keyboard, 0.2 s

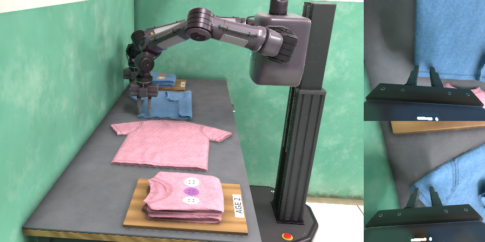R -211 518 1679, 0 100 0, 100 0 -3, 28. L -142 517 1413, 0 100 0, 100 0 -3, 28. Base. Camera 1317, 1 37 93, 100 -3 0

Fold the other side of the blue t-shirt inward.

R> a2 f1 s1 L> a4 f2 z2
